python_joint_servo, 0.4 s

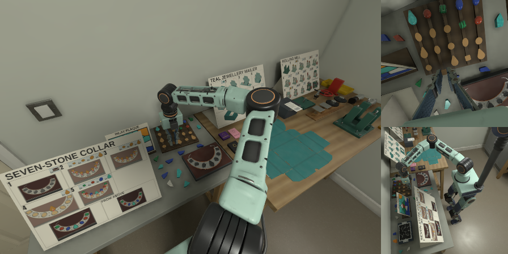R joints 59 77 80 98 -79 79 43, 539 -103 922, 1 -1 -100, -9 -100 1, 16. Torso joints 415. Base. Head -29 43. Camera -7 95 1557, 64 -35 -68, -48 -88 0
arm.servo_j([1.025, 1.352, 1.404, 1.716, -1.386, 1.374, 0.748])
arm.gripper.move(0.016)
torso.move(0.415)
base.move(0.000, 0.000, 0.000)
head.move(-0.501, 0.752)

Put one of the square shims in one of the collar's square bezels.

arm.servo_j([1.248, 1.322, 1.456, 1.996, -1.395, 1.368, 0.598])
arm.gripper.move(0.015)
